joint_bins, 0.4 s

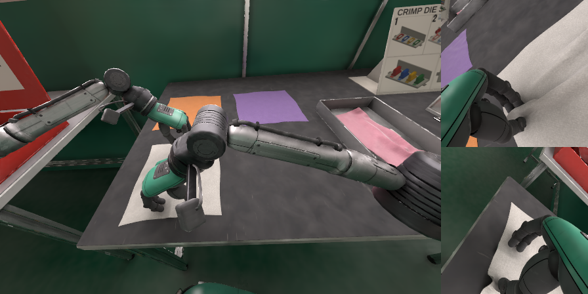R joints 90 10 -75 111 80 -69 -6, 338 173 15, 0 0 -100, -21 98 0, 47, tips 15 15 124, 24 77 125, 6 78 125, -10 41 66, -21 39 59. L joints 86 68 -63 103 110 -72 -48, 524 230 15, 0 0 -100, -21 98 1, 9, tips 15 -35 124, 23 -59 125, 6 -60 125, -10 -41 64, -21 -40 58. Torso joints 111. Base. Head 12 28. Camera 225 18 338, 67 18 -72, 20 -98 -7

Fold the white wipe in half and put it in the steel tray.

128 128 128 128 128 128 128 78 128 132 128 128 122 128 128 123 128 128 128 128 128 128 128 127 128 128 128 128 128 127 0 129 111 121 127 137 125 128 136 125 128 128 126 128 128 127 128 128 128 128 128 128
